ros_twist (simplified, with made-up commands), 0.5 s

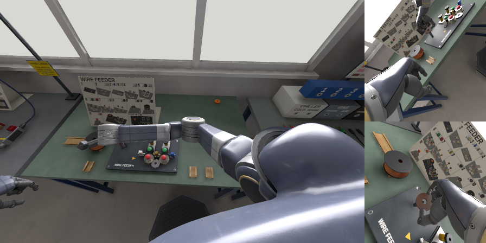R 520 114 76, -1 0 -100, 100 2 -1, 29, tips 16 16 108, 16 77 109, 6 45 63, -10 43 56, -22 42 51. L 400 439 131, 1 -1 -100, -62 78 -2, 17, tips 15 -24 125, 16 -69 126, 7 -43 74, -10 -41 66, -22 -39 59. Base. Head -26 52. Camera 101 -30 635, 56 -27 -78, -44 -90 0

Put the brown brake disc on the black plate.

right_twist: {linear: {x: 0.001, y: 0.000, z: -0.016}, angular: {x: 0.00, y: 0.00, z: 0.00}}
right_gripper: {position: 0.014}
right_thumb: {thumb_x: 0.000, thumb_y: 0.000, thumb_z: 0.000}
right_index: {index_x: 0.000, index_y: 0.000, index_z: 0.000}
right_middle: {middle_x: 0.000, middle_y: 0.000, middle_z: 0.000}
right_ring: {ring_x: 0.000, ring_y: 0.000, ring_z: 0.000}
right_little: {little_x: 0.000, little_y: 0.000, little_z: 0.000}
left_twist: {linear: {x: 0.000, y: 0.000, z: 0.000}, angular: {x: 0.00, y: 0.00, z: 0.00}}
left_gripper: {position: 0.016}
left_thumb: {thumb_x: 0.000, thumb_y: 0.000, thumb_z: 0.000}
left_index: {index_x: 0.000, index_y: 0.000, index_z: 0.000}
left_middle: {middle_x: 0.000, middle_y: 0.000, middle_z: 0.000}
left_ring: {ring_x: 0.000, ring_y: 0.000, ring_z: 0.000}
left_little: {little_x: 0.000, little_y: 0.000, little_z: 0.000}
cmd_vel: {linear: {x: 0.000, y: 0.000}, angular: {z: 0.000}}
head: {pan: 0.00, tilt: 0.00}
